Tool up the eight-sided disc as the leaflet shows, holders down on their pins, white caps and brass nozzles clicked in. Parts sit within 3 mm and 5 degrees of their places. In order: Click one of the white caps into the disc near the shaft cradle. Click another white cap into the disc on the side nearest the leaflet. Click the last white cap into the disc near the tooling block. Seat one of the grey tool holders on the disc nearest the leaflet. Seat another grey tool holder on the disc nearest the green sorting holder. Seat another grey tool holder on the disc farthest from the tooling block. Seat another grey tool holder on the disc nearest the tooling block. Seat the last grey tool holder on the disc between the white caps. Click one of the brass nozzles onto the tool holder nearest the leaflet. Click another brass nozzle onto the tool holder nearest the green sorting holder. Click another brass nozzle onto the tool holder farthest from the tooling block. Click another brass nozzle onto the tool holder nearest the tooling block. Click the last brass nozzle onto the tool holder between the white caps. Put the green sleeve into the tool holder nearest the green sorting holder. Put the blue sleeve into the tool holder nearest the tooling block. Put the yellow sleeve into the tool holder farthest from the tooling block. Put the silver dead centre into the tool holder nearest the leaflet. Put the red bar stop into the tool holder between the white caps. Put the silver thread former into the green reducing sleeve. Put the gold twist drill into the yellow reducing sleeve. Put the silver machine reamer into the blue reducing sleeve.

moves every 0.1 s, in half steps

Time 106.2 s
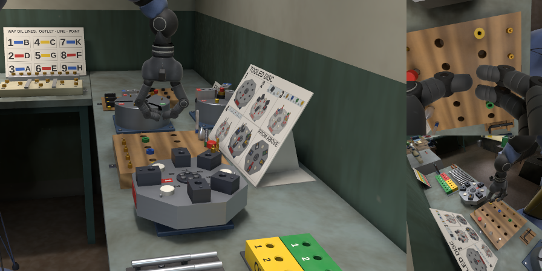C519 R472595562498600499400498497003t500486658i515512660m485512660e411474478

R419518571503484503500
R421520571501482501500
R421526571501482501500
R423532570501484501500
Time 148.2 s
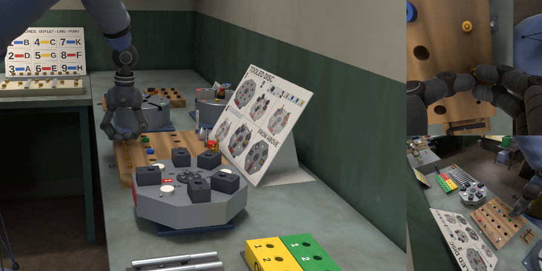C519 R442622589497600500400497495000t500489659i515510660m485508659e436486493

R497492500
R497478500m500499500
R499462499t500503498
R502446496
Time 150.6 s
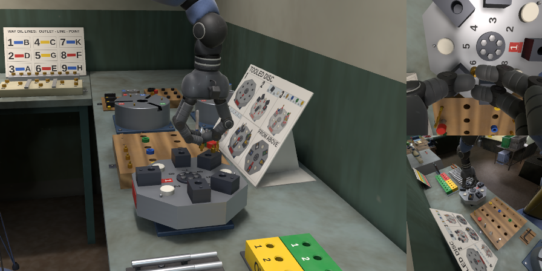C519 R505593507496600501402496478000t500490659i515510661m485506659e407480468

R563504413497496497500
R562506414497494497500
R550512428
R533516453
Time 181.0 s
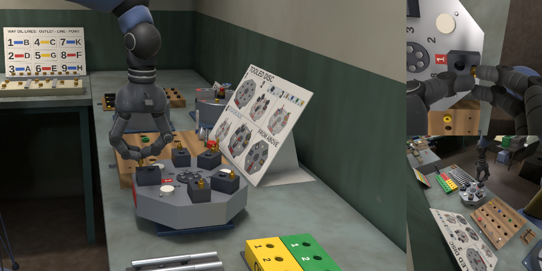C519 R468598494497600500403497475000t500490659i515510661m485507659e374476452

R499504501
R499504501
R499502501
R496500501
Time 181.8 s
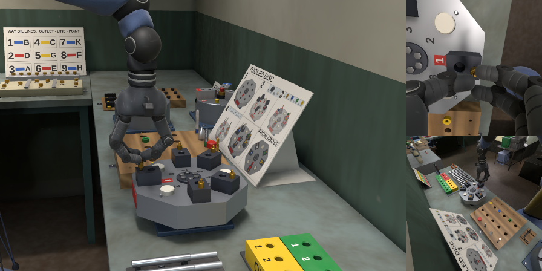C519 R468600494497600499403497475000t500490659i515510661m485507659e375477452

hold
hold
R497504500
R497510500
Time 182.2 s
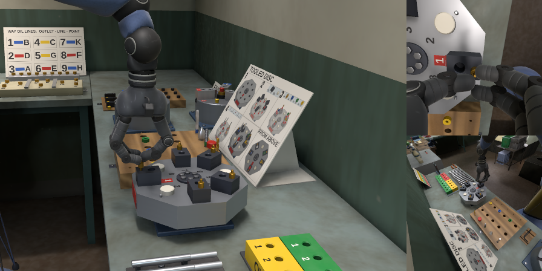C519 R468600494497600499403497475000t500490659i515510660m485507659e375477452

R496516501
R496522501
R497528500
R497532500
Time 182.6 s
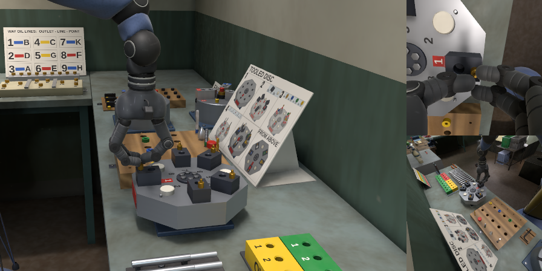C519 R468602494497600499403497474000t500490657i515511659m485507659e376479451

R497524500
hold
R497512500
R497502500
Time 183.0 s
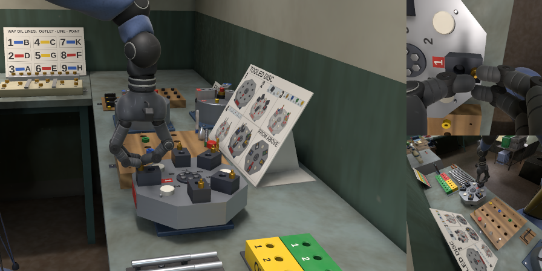C519 R468602494497600499403497474000t500490657i515511658m485507659e377479451

R496498501
R496496501
hold
R497498500
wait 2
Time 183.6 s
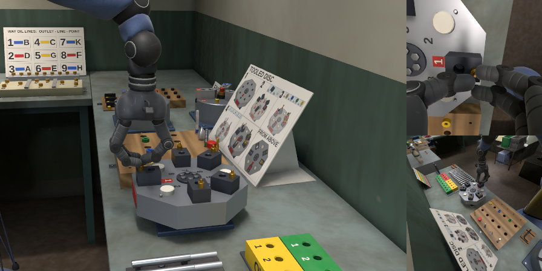C519 R468602494497600499403497474000t500490658i515510660m485507659e376478451

R497498500t500502499i500498499
R497496500t500500499i500499500
Rt500498500i500502500m500502500
R497492503t500497500i500503500m500503500
R497480508t500495500i500505500m500505500
R497470520t500491500i500509500m500511500
R494472552t500489500i500510500m500513501
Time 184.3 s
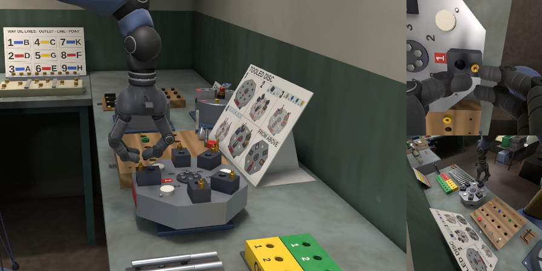C519 R468598496497600499403497475006t500484658i515515660m485512659e375477452

R490480583m500511501
R490488600
R488492604
R487498606500500503500
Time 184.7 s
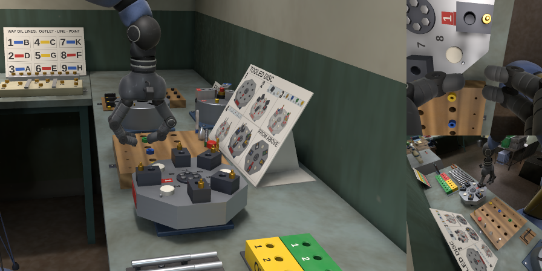C519 R466596515497600499403497475024t500476658i515523660m485522660e383476455

R488500607
R490504606501500504500
R490506606e567504539
R490508606501500504500
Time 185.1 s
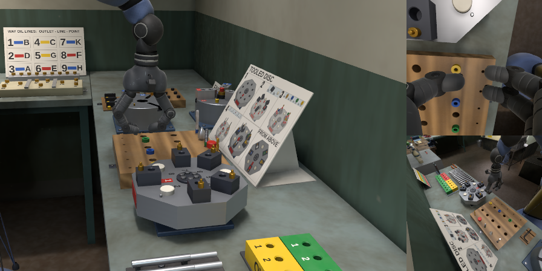C519 R464597538495600498403494475024t500476658i515523660m485523660e397476464

R488508604
R488512604501500504500
R490516603
R490520603503500503500
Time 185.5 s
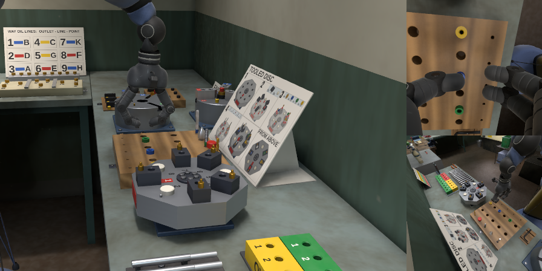C519 R462600561492600497404491474024t500476658i515523660m485523660e412475477

R489522602503502503500
R490528600501502504500
R491536599
R492548593
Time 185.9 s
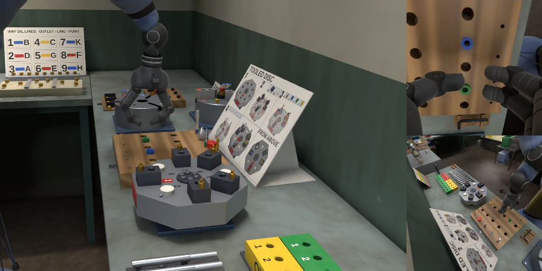C519 R460607582489599496404489475024t500476658i515523660m485523660e426473495

R491556580503500500500
R494560555
R496560531
R497546511
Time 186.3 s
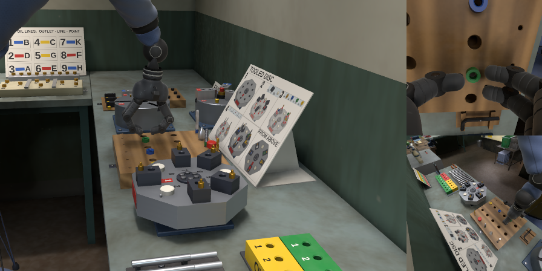C519 R459620595489599496404488475024t500476658i515523660m485523660e437476509

R499528501
R497510500
hold
hold
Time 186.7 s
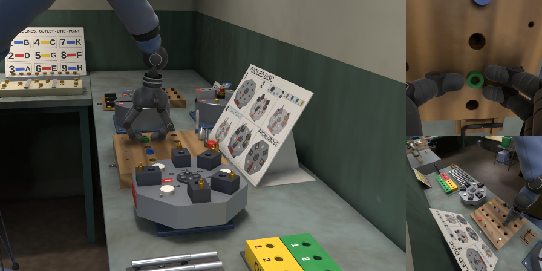C519 R459624595489599497404489475024t500476658i515523660m485523660e439478509

hold
Rt500505500i500495500m500496500
R500498500t500506500m500495500
Ri500495500m500495500
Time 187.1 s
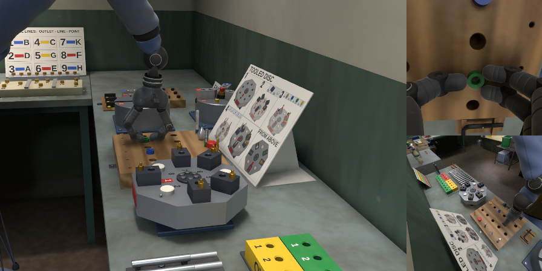C519 R459624595489599497404489475017t500480658i515519660m485519660e439479509

Rt500504500i500495500m500495500
Ri500495500m500495500
Rt500498500i500495500m500500499
Rt500500499i500498499m500498499
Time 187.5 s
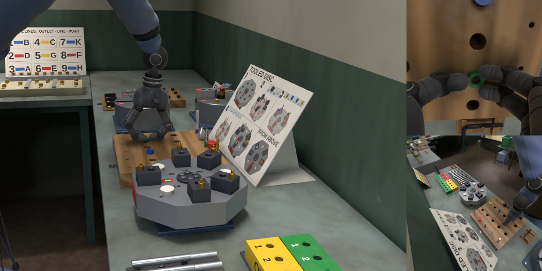C519 R459624595489599497404489475013t500480659i515515661m485517660e439479509

Rt500505497i500496497m500495497
Rt500508496i500496497m500494498
Rm500494497
R497496500t500508496i500494497m500493497
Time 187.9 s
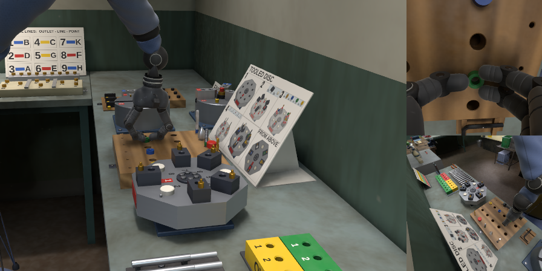C519 R459624595489599497404489475012t500481658i515515660m485517660e439479509

R497488500m500492497
R497478500
R497466500t500508496
R497458500
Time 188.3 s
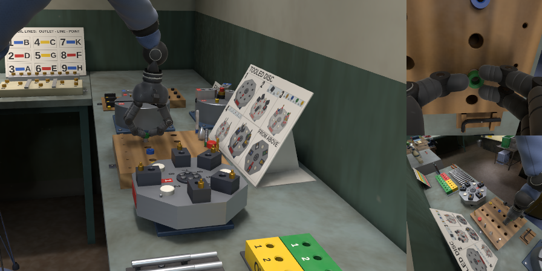C519 R459619595489599497404489475012t500482658i515515660m485517661e437477508

R502442496m500491496
R506430483500498500500t500509495i500493496m500491495
R521426458500496500500t500510494i500492495m500490494
R532432434500496500500
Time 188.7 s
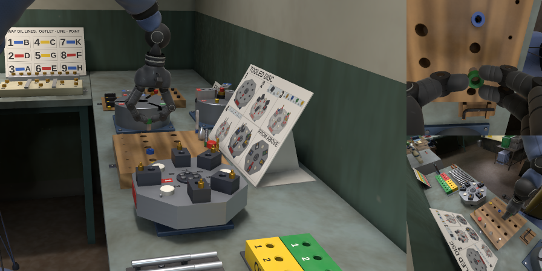C519 R463605589489599498404489473012t500482658i515515660m485517661e429472501

R541444418499494501500
R547456409497494500500
R548464405497494500500
R547470404497492500500
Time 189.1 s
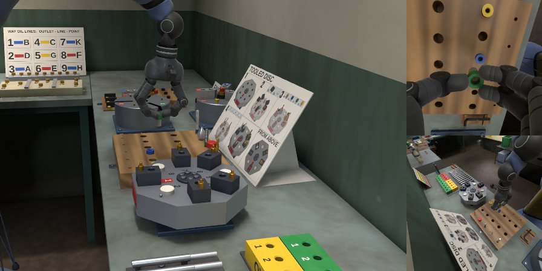C519 R473596569489599498406489469012t500482658i515515660m485517661e419471490

R548476402497492500500
R548482402497492500500
R548484402499492499500e479494484
R548486400497494497500
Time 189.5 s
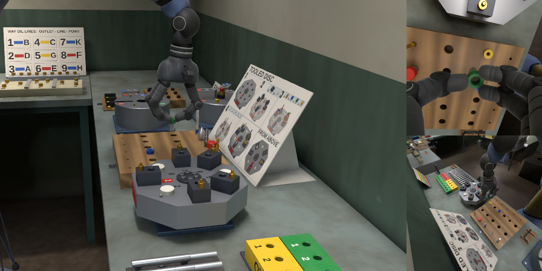C519 R484593549489599498408489464012t500482658i515515660m485517661e413470483

R550488398496494498500
R551490400496492498500
R551492400497492497500
R550494401499494499500
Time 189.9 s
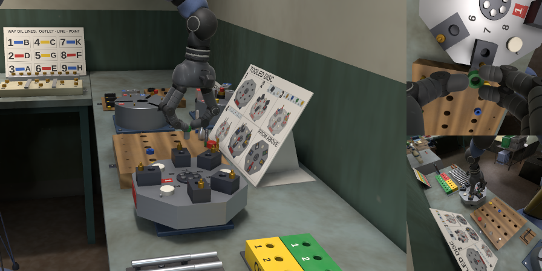C519 R495591527489599497409489459012t500482658i515515660m485517661e410470481

R548496400497494500500
R550498398496492498500
R551500400497492497500
R550502401499492499500
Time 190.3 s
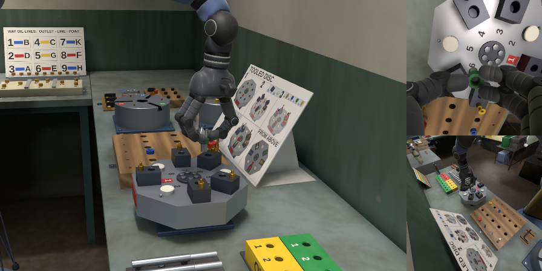C519 R506591506489599496412489454012t500482658i515515660m485517661e411470481

R548504402499492499500
R547508407497494497500
R532514432496496498500
R517518459
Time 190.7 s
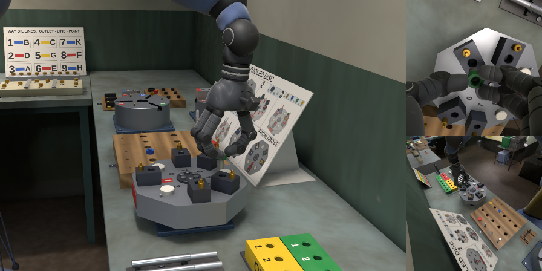C519 R515594489489599495414488451012t500482658i515515660m485517661e416473483

R506512483
hold
hold
R497496500
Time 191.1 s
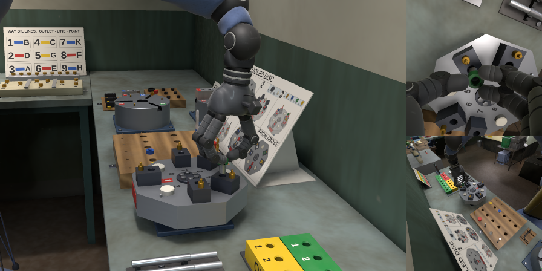C519 R516595488490599494414488451012t500482658i515515660m485517661e417474483

hold
R499500501503500500500
R497504503506500503500
R496506501504500502500
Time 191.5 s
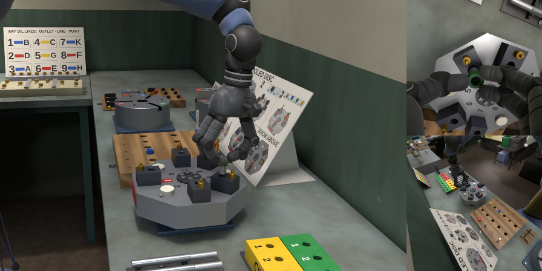C519 R516596488489599497414489451012t500482658i515515660m485517661e417475482

R497506500
R497506500
R497508503
R497510503
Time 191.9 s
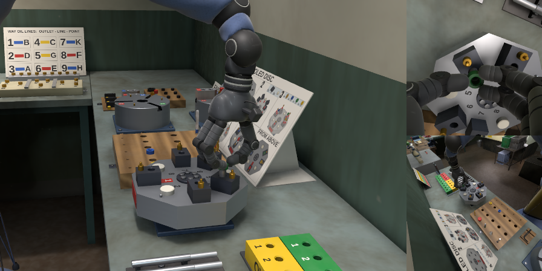C519 R516599488489599497414489451012t500482658i515515660m485517661e418476481

R497512500
R497514500
R497512500
R497508500
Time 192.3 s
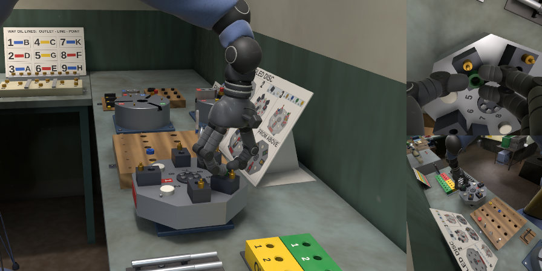C519 R516602488489599497414489451012t500482658i515515660m485517661e419478480

R497506500
hold
Rt500510495i500492496m500489494
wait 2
Rt500505498i500496498m500494497
R497496500t500500499i500499500m500499500
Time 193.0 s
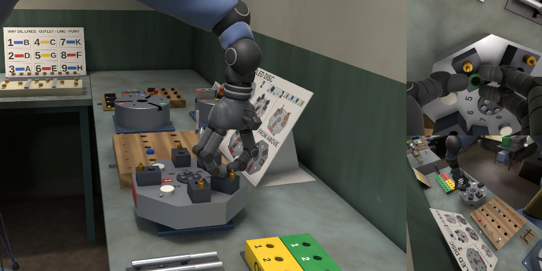C519 R516603488489599497414489451012t500482658i515515660m485517661e419478480

Rt500498500i500502500m500502500
R496492501t500497500i500503500m500503500
R494478505t500496500i500505500m500505500
R490462512t500495500i500507500m500505500
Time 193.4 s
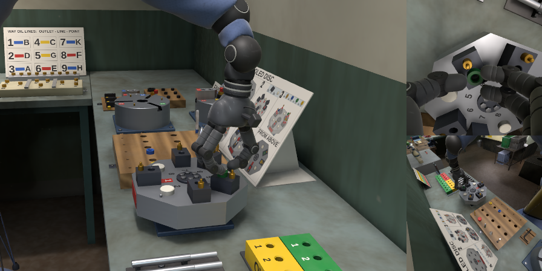C519 R516600488489599497414489451019t500478658i515518660m485520661e418477480

R475456537500502500500
R459460564500504500500
R450472581500504500500
R445482588501504501500
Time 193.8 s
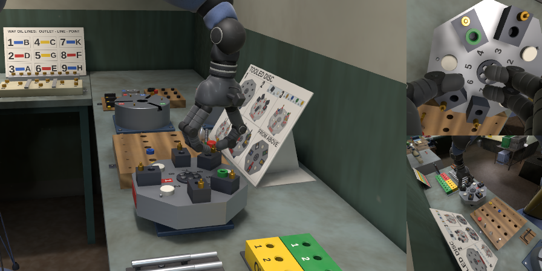C519 R507594502490599497412489453025t500475658i515523660m485523661e412472480

R444492589501506501500
R444496589500506500500
R445500590500506500500
R444502592500506500500
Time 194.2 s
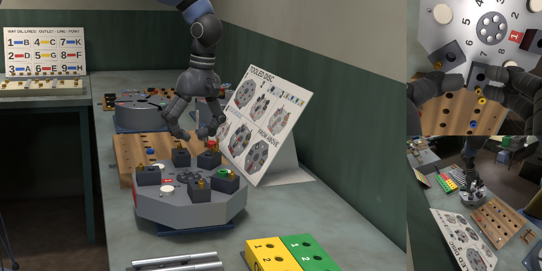C519 R496594521490599496410489457025t500475658i515523660m485523661e409471478

R442508590
R444510589501504501500
R445514588501506501500
R445518588500506500500
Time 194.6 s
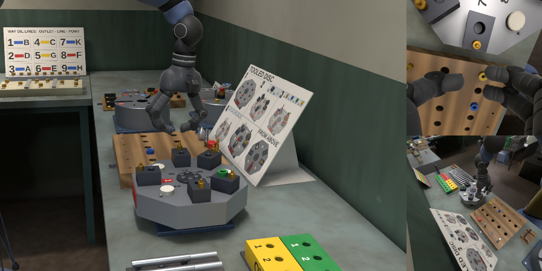C519 R484597540490599496409489460025t500475658i515523660m485523661e410472478

R445524588500506500500
R447528586501506501500
R448536582501506501500
R450542581
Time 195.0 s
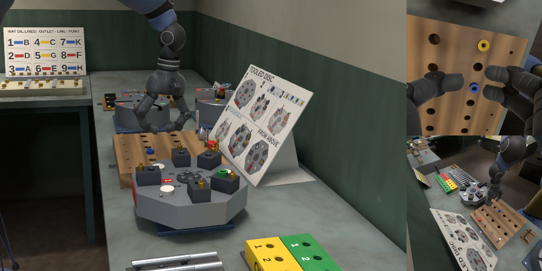C519 R473604558490599495407489464025t500475658i515523660m485523661e416474482

R454554574501504501500
R460564562501504501500
R473568542503504500500
R484562521
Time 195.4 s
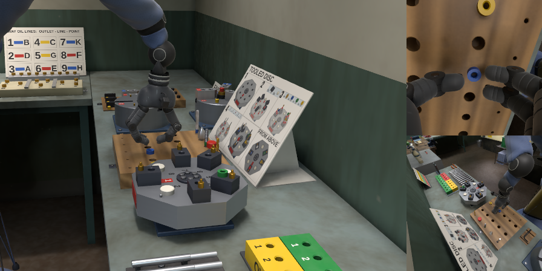C519 R466618569489599495406488467025t500475658i515523660m485523661e427479488

R491546508
R496528501
R497510500
hold
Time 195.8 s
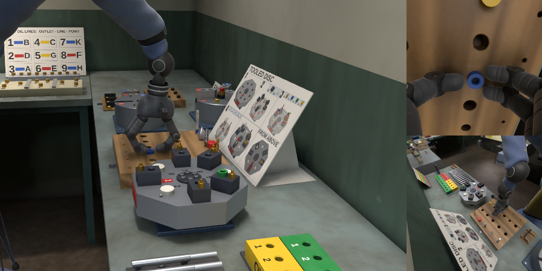C519 R466624570489599496406489466025t500475658i515523660m485523661e430483488

hold
hold
R499498501t500505501i500496500m500495500
Rt500506501i500495500m500494500
Ri500495500m500494499
